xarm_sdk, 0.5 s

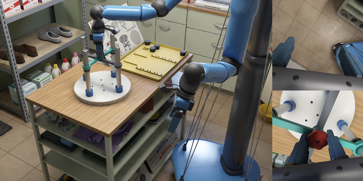R 663 -149 232, 0 0 -100, 11 99 0, 40. L 380 450 230, 30 4 -95, -24 -96 -12, 94. Base. Camera 595 1431 1047, -6 -83 -56, -100 8 -1
right.set_servo_cartesian([663.5, -148.6, 232.0, 180.0, 0.2, 173.7])
right.set_gripper_position(358)
left.set_servo_cartesian([379.6, 449.9, 230.3, -172.9, -16.3, -16.3])
left.set_gripper_position(850)
base.move(0.0, 0.0, 0.0)

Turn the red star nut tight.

right.set_servo_cartesian([662.9, -148.6, 232.5, 179.8, -0.4, 109.5])
right.set_gripper_position(4)
left.set_servo_cartesian([379.1, 449.8, 230.6, -172.9, -16.3, -16.3])
base.move(0.1, 0.0, 0.0)
